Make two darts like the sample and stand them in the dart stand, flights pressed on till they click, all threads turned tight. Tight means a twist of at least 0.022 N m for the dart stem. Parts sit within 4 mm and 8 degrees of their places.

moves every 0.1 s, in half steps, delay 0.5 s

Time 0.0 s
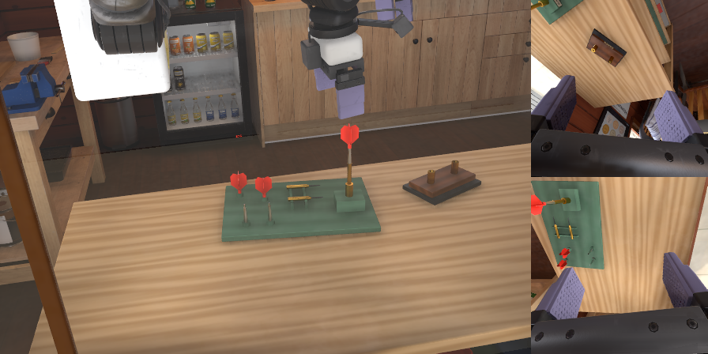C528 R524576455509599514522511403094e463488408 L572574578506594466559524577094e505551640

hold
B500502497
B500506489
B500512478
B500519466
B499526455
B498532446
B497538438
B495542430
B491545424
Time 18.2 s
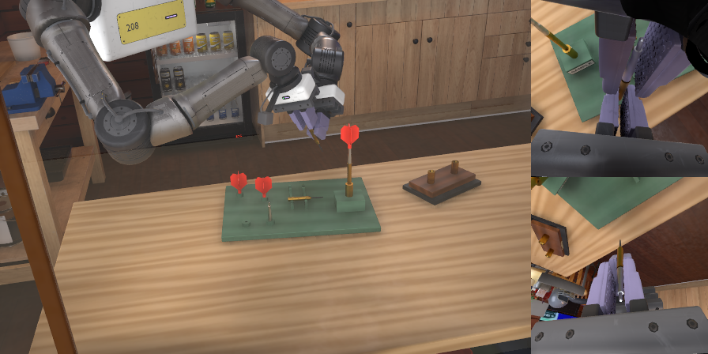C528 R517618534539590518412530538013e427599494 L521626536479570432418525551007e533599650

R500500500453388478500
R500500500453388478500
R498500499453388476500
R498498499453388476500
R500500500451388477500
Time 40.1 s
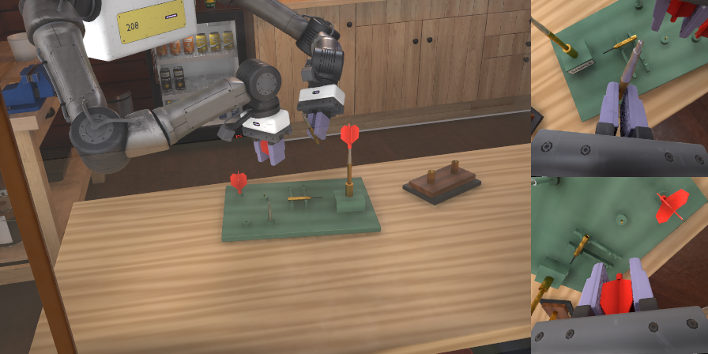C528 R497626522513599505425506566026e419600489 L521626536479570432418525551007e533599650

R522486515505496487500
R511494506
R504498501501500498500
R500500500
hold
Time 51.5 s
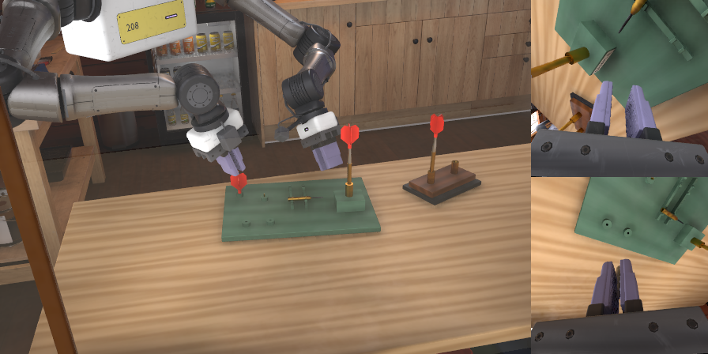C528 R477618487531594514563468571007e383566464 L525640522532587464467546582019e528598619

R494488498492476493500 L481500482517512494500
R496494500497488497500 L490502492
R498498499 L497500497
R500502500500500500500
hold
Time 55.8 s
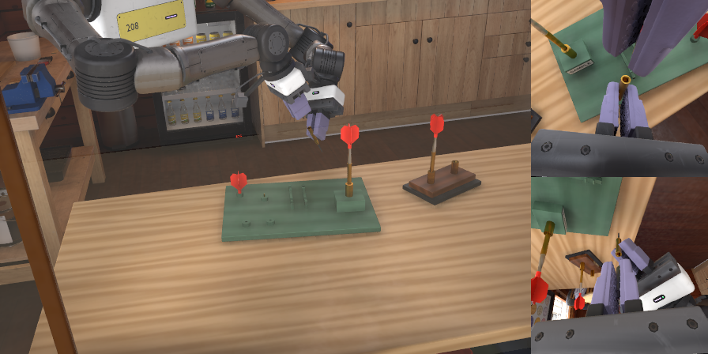C528 R513610533539590519458499591007e429567477 L521627537479570432418525551007e528606649

R509524504
R507516503
R504510501504508501500
R502504501518542509500
R502502501533578515500
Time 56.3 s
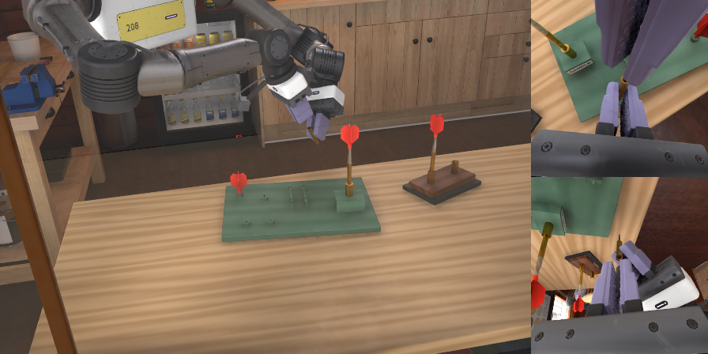C528 R515613533539590518458500591007e430568478 L521627537479570432418525551007e528606649

R502502501542598520500
R500502500543602521500
R500500500543604521500
R500500500543604521500
R501500503546604520500
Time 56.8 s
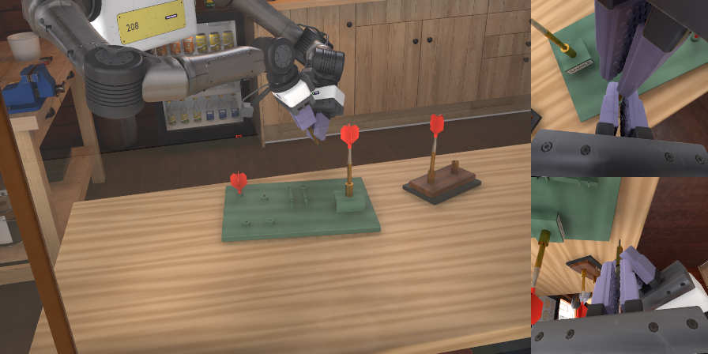C528 R516617534539590518476491597007e430573480 L521627537479570432418525551007e528606649

R502502501546602520500
R500502500544602519500
R500502500543604521500
R502500501543604521500
R501500503545602521500
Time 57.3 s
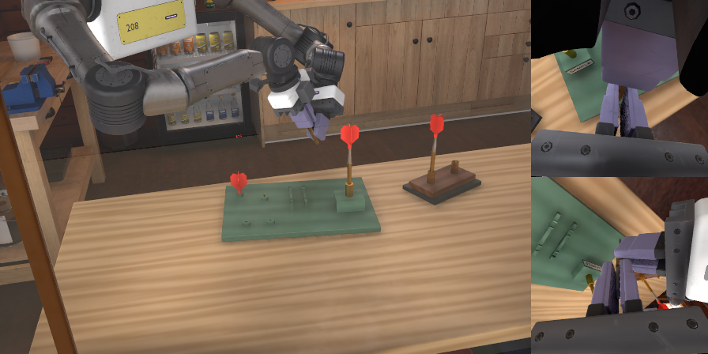C528 R516617534538591518556462573007e429580482 L521627537479570432418525551007e528606649

R501500503544602519500
R502502501544604519500e495544530
R502502501543604521500
R502502501545604521500
R502500501544602519500 L498500499
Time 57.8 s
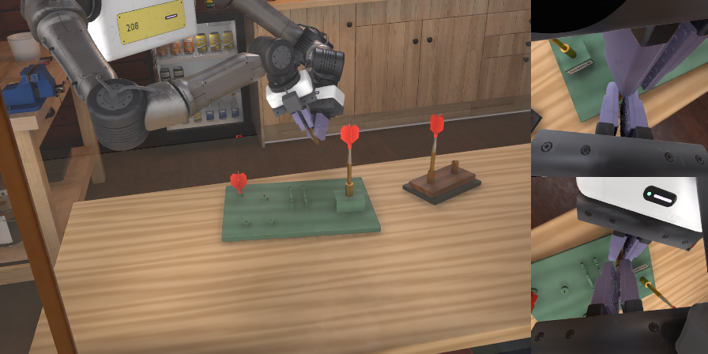C528 R516617534538591518592464482007e428589486 L521627537479570432418525551007e528606649

R500500500544602519500
R502500501543604521500e501544543
R502500501543604521500
R502500501544602519500
R502500501544602519500
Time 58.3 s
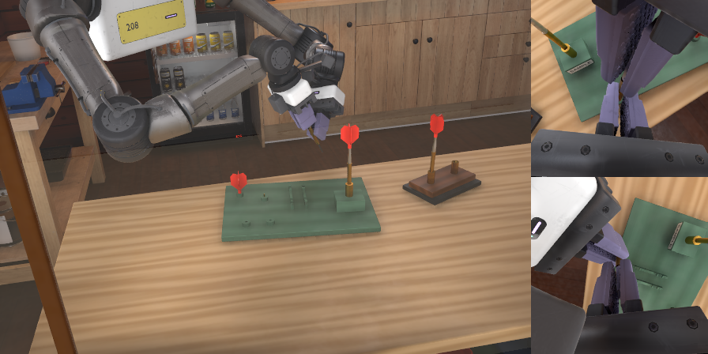C528 R516617534538591518539502408007e427599494 L521627537479570432418525551007e528605649

R502500501543604521500e504524536
R502500501543604521500e501508513
R502500501543602521500e500500500
R501500498543602521500e500502504
R502500501543604521500e501506509
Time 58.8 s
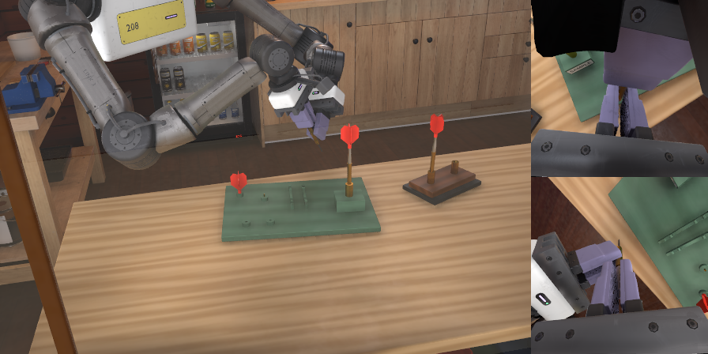C528 R516617534539590518450537422007e427610504 L521627537479570432418525551007e528606649

R502500501542598518500
R500500500527562512500
R500500500511524504500
hold
hold
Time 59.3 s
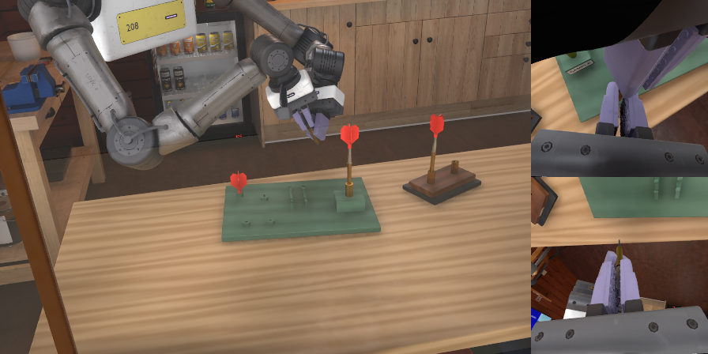C528 R516617534538591518408535520007e428613510 L521627537479570432418525551007e528606649

R502500501498500499506
hold
hold
hold
hold
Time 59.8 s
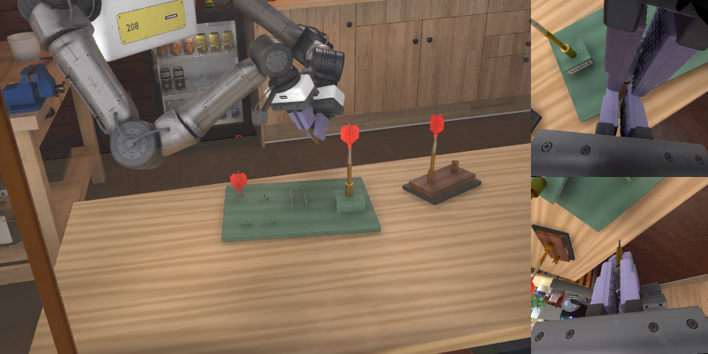C528 R516617534539590519421522557007e428615513 L521627537479570432418525551007e528606649

hold
R500500500498492499500
R500500500482454491500
R500500500464414482500
R499500497453394478500
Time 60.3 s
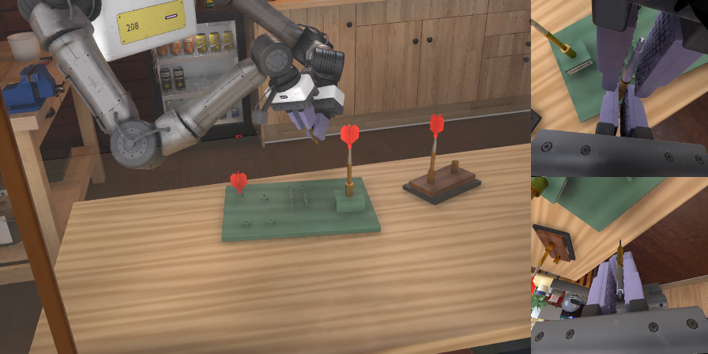C528 R516617534539590518421523557013e428615513 L520627537479570432418525551007e528606649

R498500499453388478500
R500500500453388478500
R500500500453388478500
R500500500453388478500
R500500500453388478500
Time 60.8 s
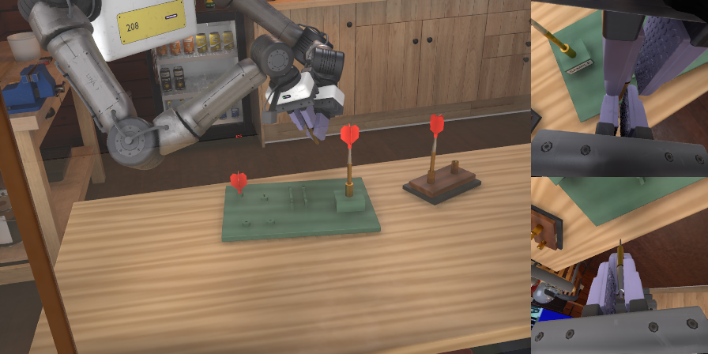C528 R516617534539590518408536517013e427610505 L520627537479570432418525551007e528606649

R500500500453388478500
R500498500453388478500
R500498500453388478500
R500500500453386478500
R498500499453386478500
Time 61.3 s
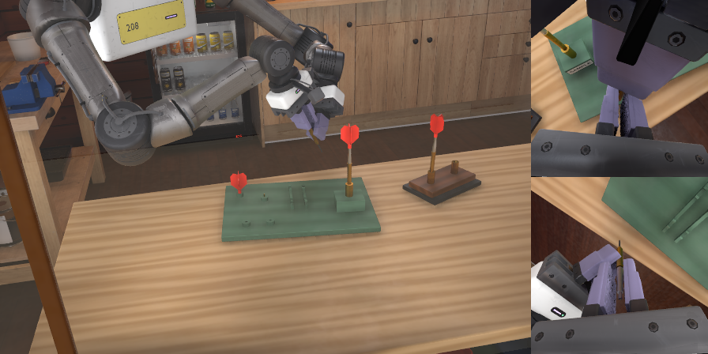C528 R516617534539590518443539428013e427600495 L520627537479570432418525551007e528606649

R498500499453388478500
R500500500453388476500
R502500501453388476500
R501498498451388477500
R500498500451388477500
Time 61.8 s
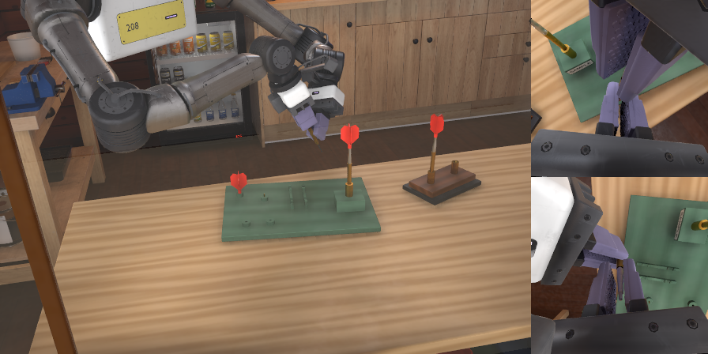C528 R516617534538591518540501408013e428589487 L521627537479570432418525551007e528606649

R500500500453388478500
R500502500453388478500
R500500500453388478500
R500498500455394479494
R500498500471432487500
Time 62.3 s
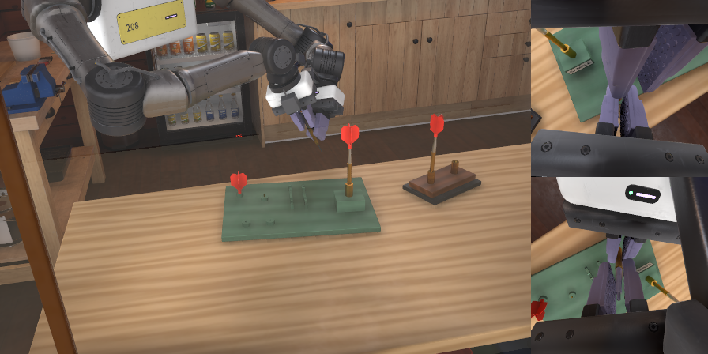C528 R516617534539590518592462492013e429578482 L520627537479570432418525551007e528606649

R500500500489474496500
hold
R499500502500500500500
hold
hold
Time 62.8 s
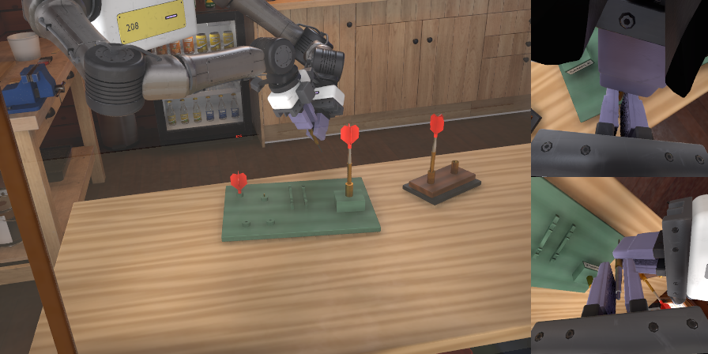C528 R516617534539590518536467587013e431568479 L521627537479570432418525551007e528606649

R500500500520544510500
R500500500538590519500
R500502500547612522500
R502500501547612522500
R500500500549612523500
R502500501547612522500
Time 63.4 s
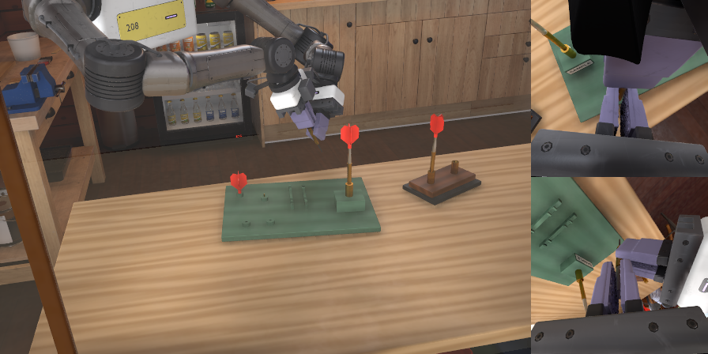C528 R516617534539590518534468588007e431569479 L520627537478570432418525551007e528606649

R499500502547612522500
R501500503548612520500
R502500501548612520500
R502500501549612523500
R500500500549612523500
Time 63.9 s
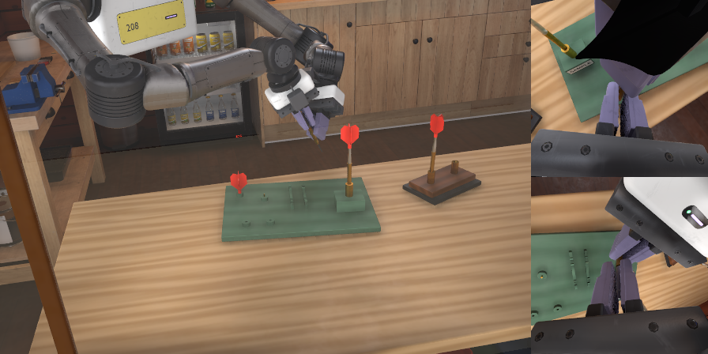C528 R516617534538591518592461502007e430578482 L521627537479570432418525551007e528606649

R500500500547612522500
R502500501547614522500
R502500501547614522500
R502500501547612522500e497548535
R502500501548612520500
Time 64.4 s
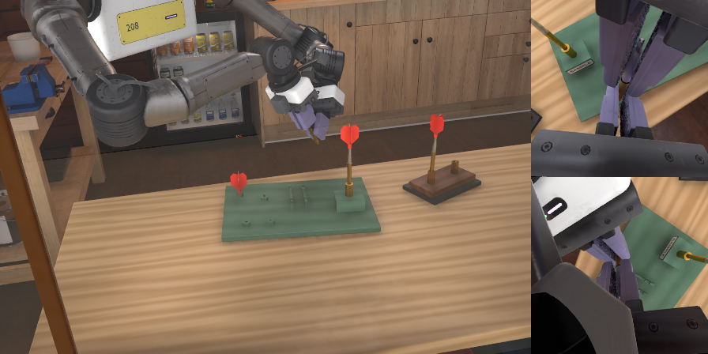C528 R516617534538591519549497413007e428589486 L521627537479570432418525551007e528606649

R502500501548612520500
R500498500547612522500
R501500498549612523500
R502500501547612522500
R502500501547614522500
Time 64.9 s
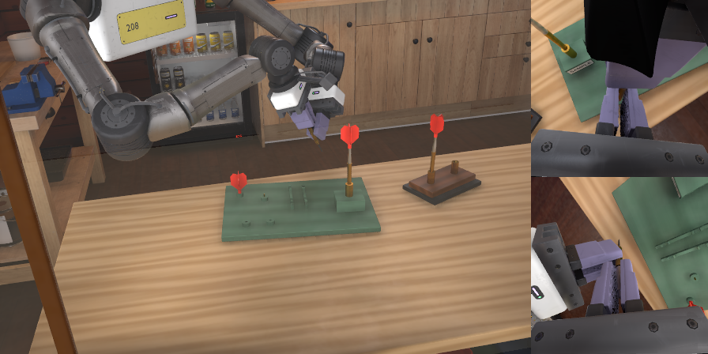C528 R516617534538591518452536420007e427600495 L521627537479570432418525551007e528606649

R502498501545606521506
R500500500529568513500
R500500500511526504500
hold
R500500500496492499500
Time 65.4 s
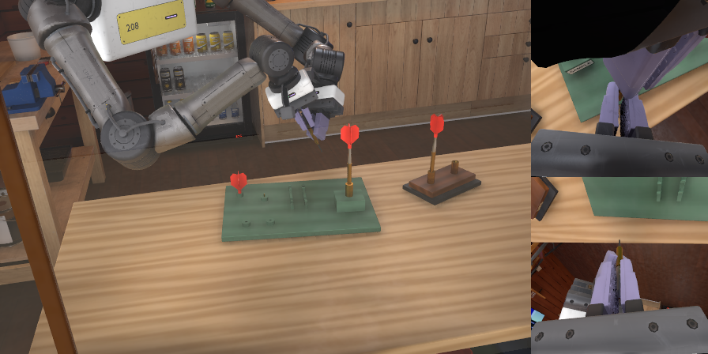C528 R516617534539590518408536517007e427611507 L521627537479570432418525551007e528606649

R500500500480454490500
R501500498463414484500e497472458
R501500498455392479500
R500500500453388478500
R500500500453388478500
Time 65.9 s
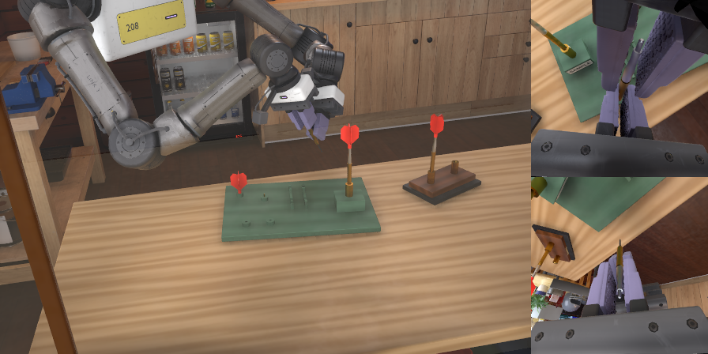C528 R516617534539590518421522557013e428614511 L520627537479570432418525551007e528606649

R500498500453388478500
R500500500453386478500
R498500499453388478500
R498500499453388478500
R499500502453388476500
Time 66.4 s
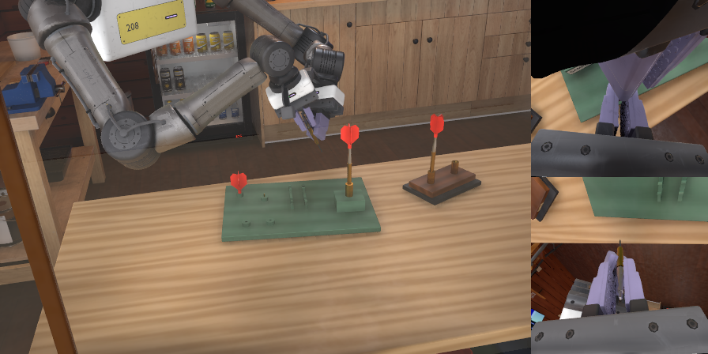C528 R516617534539590518413542474013e427605499 L520627537479570432418525551007e528606649

R500500500453388476500
R500500500453388478500
R500498500451388477500
R500500500451388477500
R500500500453388478500
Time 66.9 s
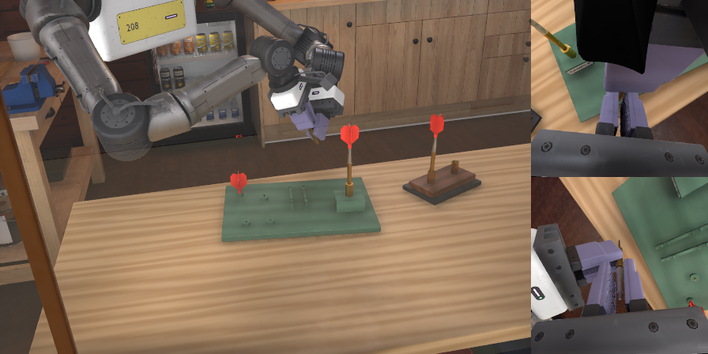C528 R516617534538591518490524403013e427593489 L520627537479570432418525551007e528606649

R500500500453388478500
R501498498453388478500
R500500500453388478500
R500500500453388478500
R500500500451388477500
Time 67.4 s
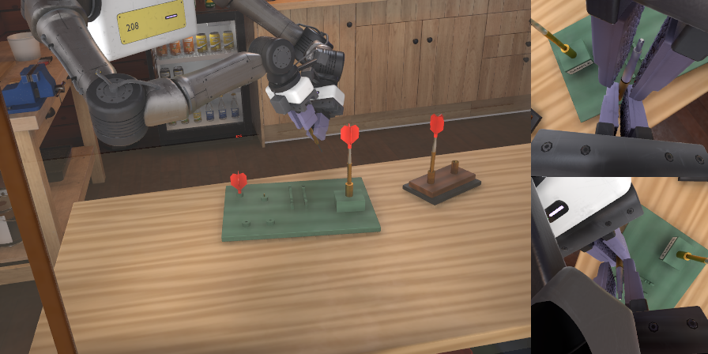C528 R516617534539590518572482433013e428584484 L521627537479570432418525551007e528606649

R500500500451388477500
R500500500454394480494
R500500500471432487500
R500498500489472496500
hold
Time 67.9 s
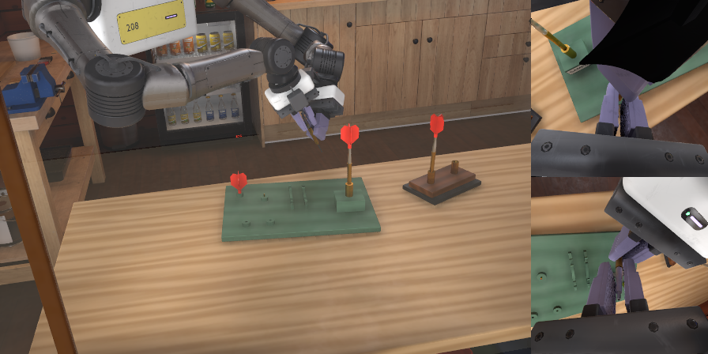C528 R516617534539590519584457534013e430574481 L521627537479570432418525551007e528606649

hold
hold
R500500500521546508500
R500500500539590517500
R499500502547610522500
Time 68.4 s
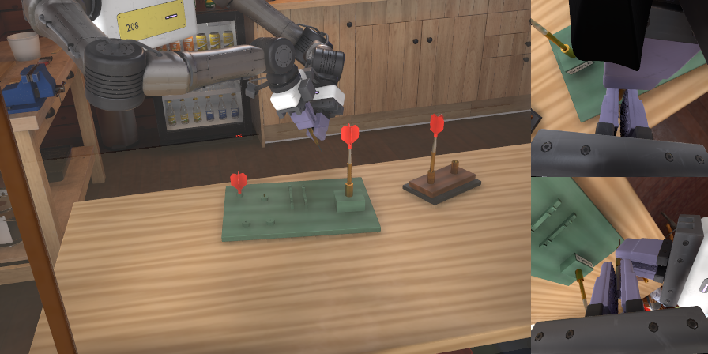C528 R516617534538591518531469590007e432567479 L520627537478570432418525551007e528606649

R500500500547612522500
R500500500549614523500
R500500500549612523500
R500500500549612523500
R502500501547612522500
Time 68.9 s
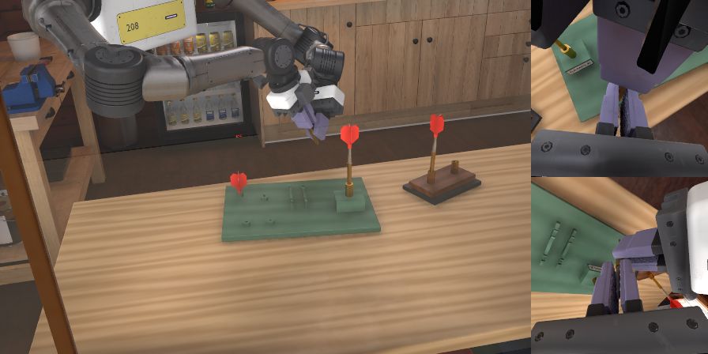C528 R516617534539590518573458554007e431572480 L520627537478570432418525551007e528606649

R502500501547612522500
R500498500547612522500
R500498500547614522500
R500500500548612520500
R502500501548612520500
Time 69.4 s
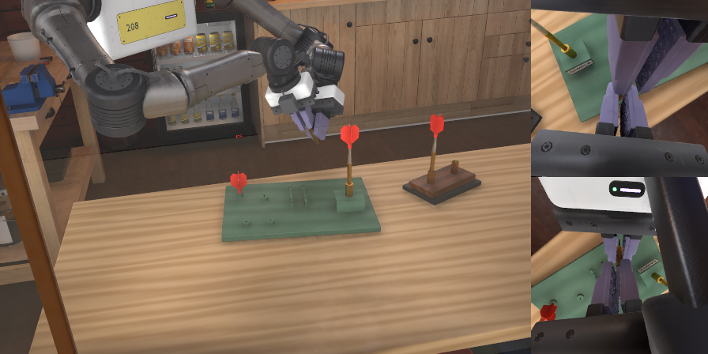C528 R516617534538591518583475450007e429582483 L521627537479570432418525551007e528606649

R502500501547612522500
R502498501547612522500
R502498501547612522500e498548540 L500500500500500500500
R500500500547612522500
R500500500549614523500
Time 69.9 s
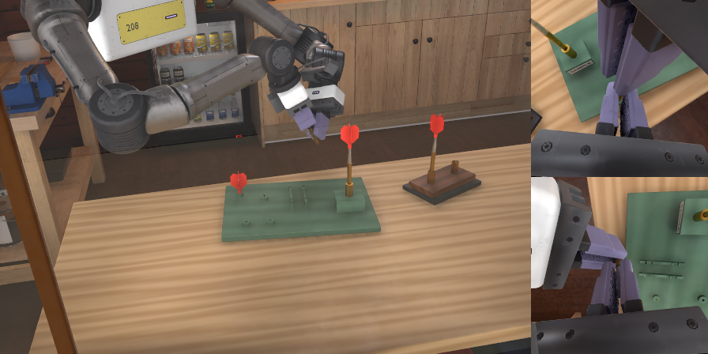C528 R516618534539590518501520402007e427593489 L521627537479570432418525551007e528606649

R500500500547614522500
R500500500547612522500
R500500500547612522500
R500500500546604520506
R500500500529568513500
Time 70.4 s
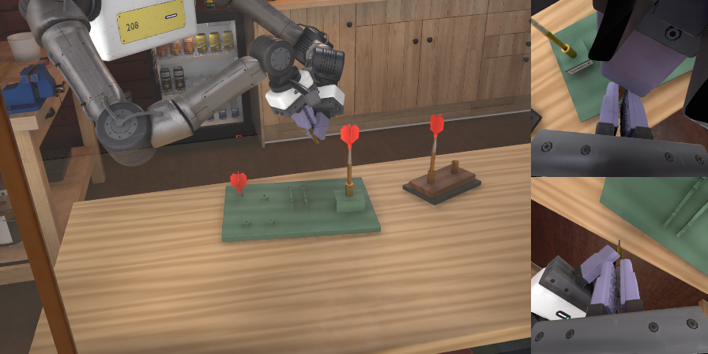C528 R516617534538591518417542463007e427604499 L521627537479570432418525551007e528606649

L500500500
L500500500
hold
R500500500500500500500
R500500500496492499500
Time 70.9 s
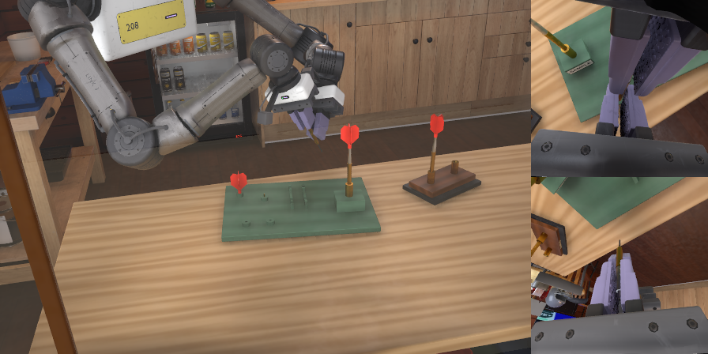C528 R516618534539590519420523556007e427614511 L520627537479570432418525551007e528606649

R500500500480456490500
R500500500464414482500
R500498500455392479500
R500498500453388478500
R500500500453388478500
R500500500453388478500
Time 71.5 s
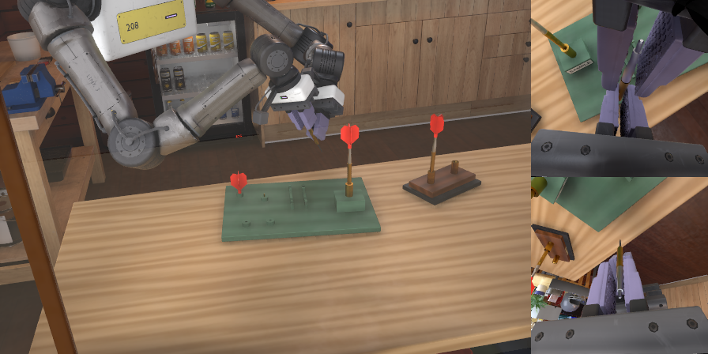C528 R516617534539590518418524553013e427613509 L521627537479570432418525551007e527606649

R501500498453388478500
R500500500453388478500
R500500500453388478500e501464470
R500498500453386476500
R500500500453388476500
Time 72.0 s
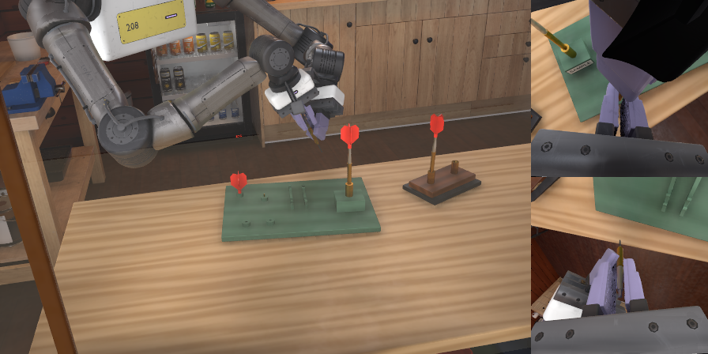C528 R516617534539590518422542453013e427601496 L520627537479570432418525551007e527606649

R500500500451388477500
R500500500451388477500
R500498500453388478500
R500500500453388478500
R500500500453388478500
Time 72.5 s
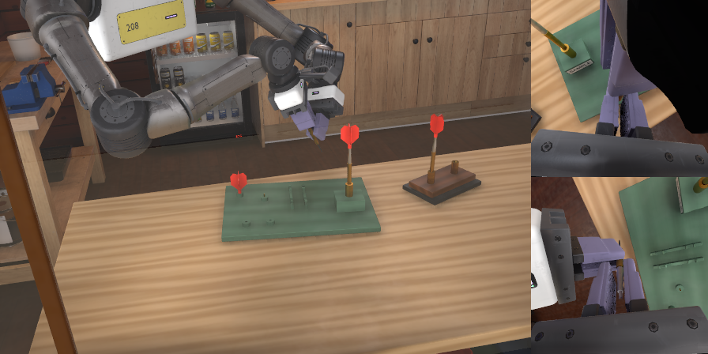C528 R516617534539590519511515402013e428591488 L520627537479570432418525551007e528606649

R501500498453388478500
R499500497453388478500
R500500500451388477500
R499500502451388477500
R499498502453386478500
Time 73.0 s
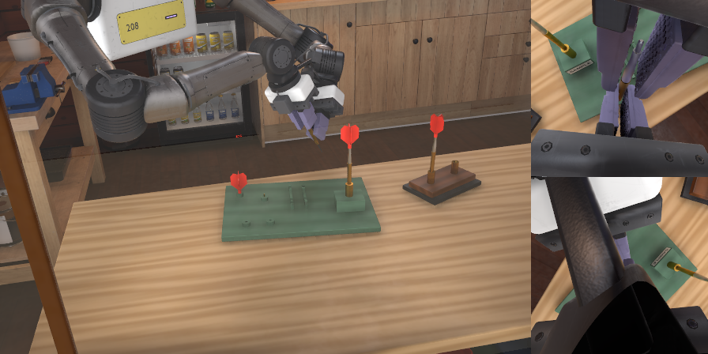C528 R516617534539590518583474450013e429582483 L520627537479570432418525551007e528606649

R500500500456394481494
R501500498471432487500
hold
R500500500498496499500
hold
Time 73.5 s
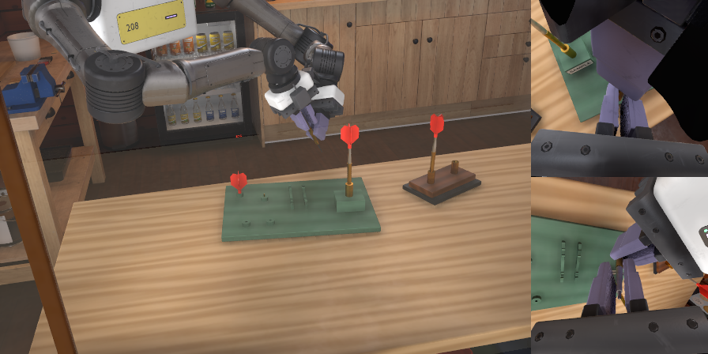C528 R516617534539590518573458554013e431572480 L520627537479570432418525551007e528606649

hold
R500502500520546510500
R502504501538590519500
R501506503547610522500
R501506503547612522500
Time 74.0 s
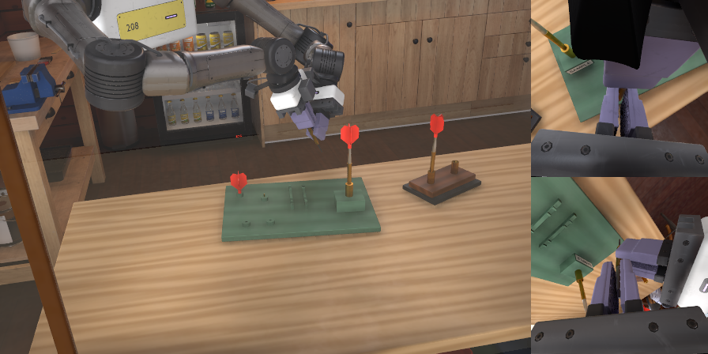C528 R516617534539590518532468589007e432567479 L521627537479570432418525551007e528606649

R501506503547614522500
R504506501549614523500
R504506501549614523500
R504506501549612523500
R501504503547612522500
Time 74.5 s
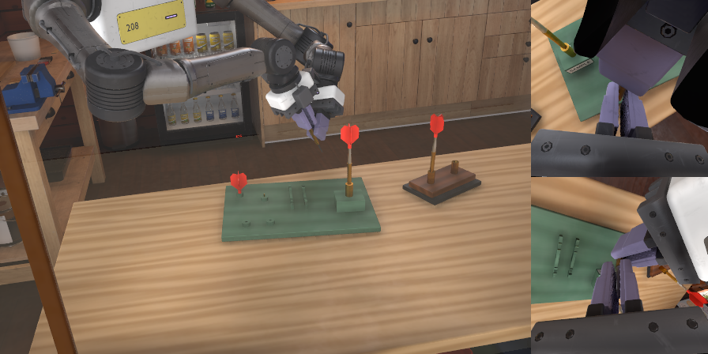C528 R516618534539590518578457545007e431572480 L521627537479570432418525551007e528606649

R501504503547614522500
R501504503547614522500
R504504501548614520500
R504504501548614520500
R502504501549614523500
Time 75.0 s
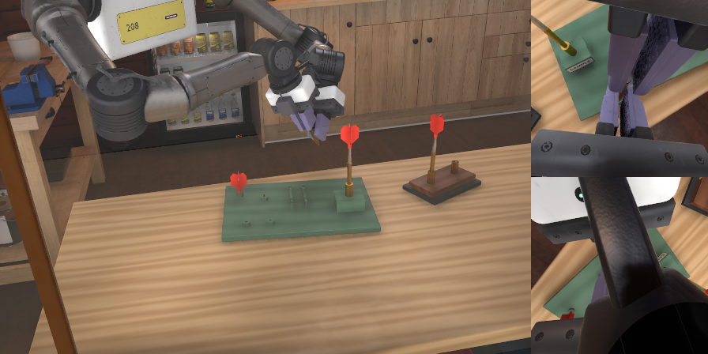C528 R517618534538591519578479442007e429582484 L521627537479570432417525551007e528606649

R502504501549612523500
R502504501547612522500
R502504501547614522500
R502504501549614523500
R502504501549614523500
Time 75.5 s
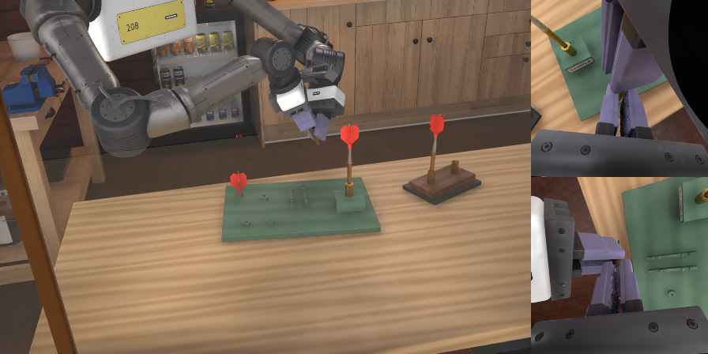C528 R517618534539590518490523403007e428593489 L521627537479570432417525551007e528606649

R502502501547612522500e502548556
R501502503547612522500
R501502503545606521500
R502502501529570513500
R502502501
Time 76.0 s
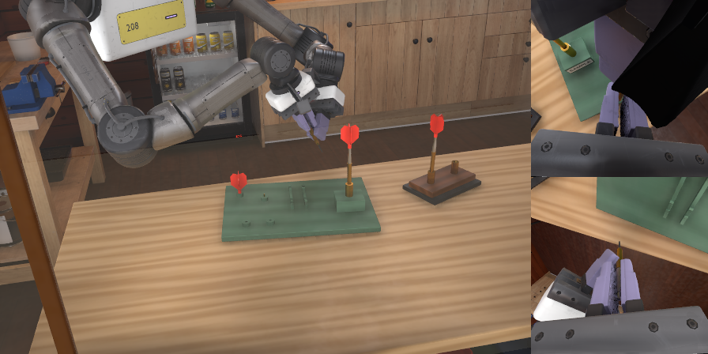C528 R517618534538590519413542473008e427604498 L521627537479570432418525551007e528606649

R502502501502506501500
hold
hold
R502502501500498500513
hold
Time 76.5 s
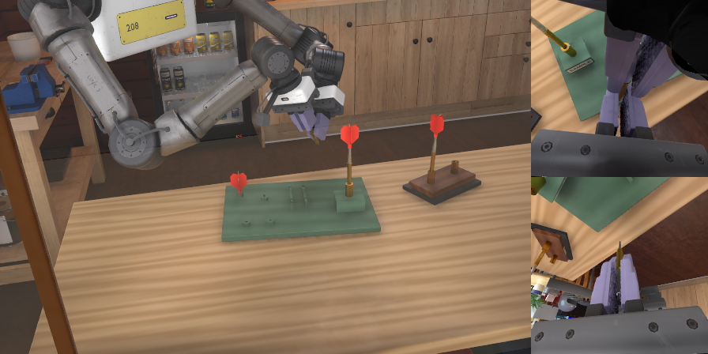C528 R517619534539590518421522557007e428614512 L521627537479570432417525551007e528606649

hold
hold
hold
hold
R498496499500500500516
R494486498
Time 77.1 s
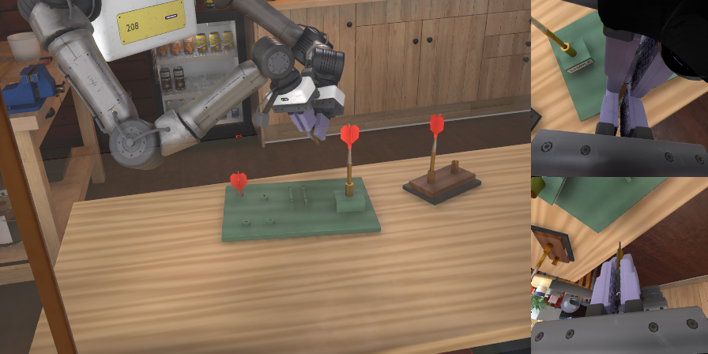C528 R517619534538591518421522557007e428614512 L521627537479570432417525551007e528606649

R488472493
R480458490e498486478
R473450488498496499500e495472456
R463456486489478502500e489460438
R451472483479458505500e481444420
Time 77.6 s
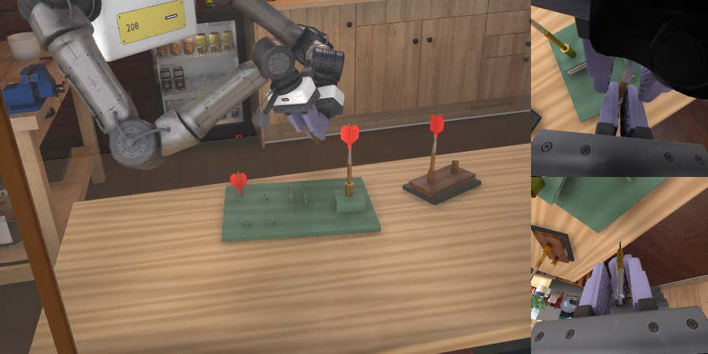C528 R517619534538591518421522557029e428614512 L520627537479570432418525551007e528606649

R440490484471442508500e472432410
R434504483469434509500e469428413
R434524483470430512500e465440429
R435544484474430513500e463464452
R437560485477432515500
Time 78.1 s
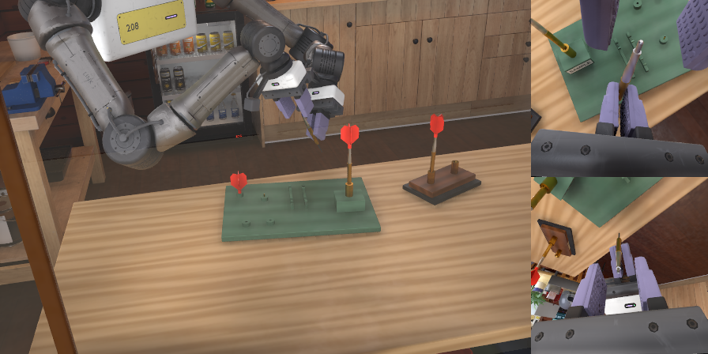C528 R510608531536592517415524548036e426606499 L521627537479570431418525551007e528606649

R439568486481434516500
R441574486484438515500
R446576486486440514500
R453570489489448513500
R463558490491458512500
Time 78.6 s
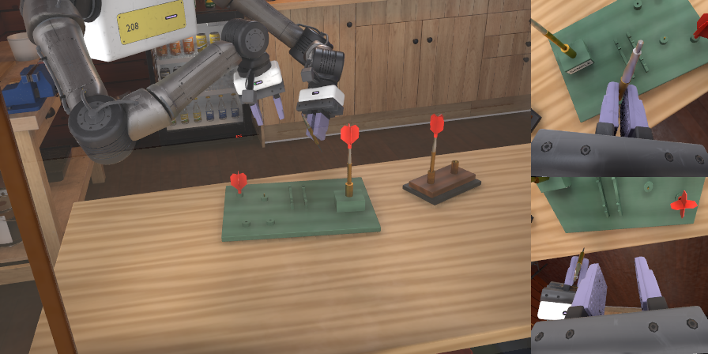C528 R493613527519598509403520486036e416594483 L521627537479570432418525551007e528606649

R474542495495470509500
R482528495498480506500
hold
R498504499499498502500
R500500500
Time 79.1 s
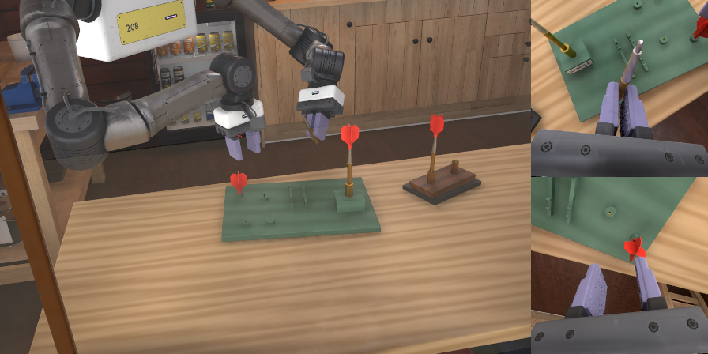C528 R479632524504600501422504437036e408595480 L520627537479570432418525551007e528606649

R500500500500500500500
hold
R502508501
R502520501500502500500
R502540501
